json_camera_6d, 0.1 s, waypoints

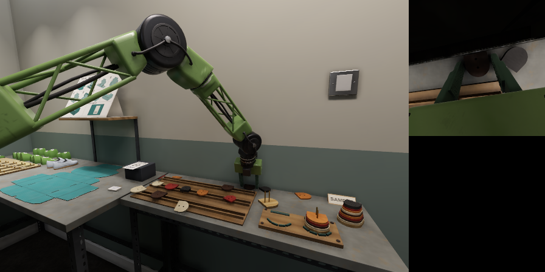R 208 230 844, 15 88 44, 92 4 -39, 57. Base. Camera 357, -2 -99 -14
{"arm": {"position": [0.208, 0.230, 0.844], "rotation": [0.360, -0.469, 0.807, 0.920, 0.035, -0.390], "gripper": 0.057}, "base": [0.000, 0.000, 0.000]}

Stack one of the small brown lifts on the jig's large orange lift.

{"arm": {"position": [0.207, 0.231, 0.845], "rotation": [0.360, -0.469, 0.806, 0.920, 0.038, -0.389], "gripper": 0.056}, "base": [0.001, 0.000, 0.001]}
